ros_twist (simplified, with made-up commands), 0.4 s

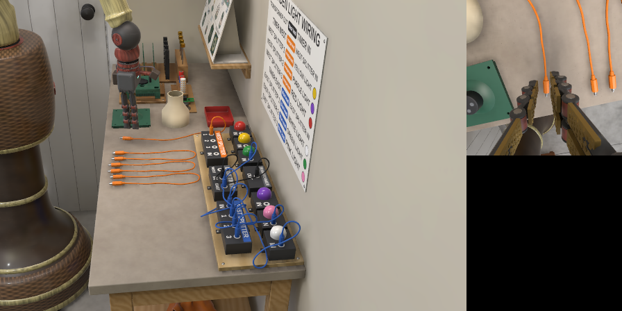R 415 -370 71, 2 3 -100, -40 -91 -3, 19. Base. Camera 179 -1851 831, 31 80 -51, 94 -34 5

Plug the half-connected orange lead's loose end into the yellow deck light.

twist: {linear: {x: -0.008, y: 0.006, z: -0.010}, angular: {x: -0.01, y: 0.10, z: -0.03}}
gripper: {position: 0.019}
cmd_vel: {linear: {x: 0.000, y: 0.000}, angular: {z: 0.000}}
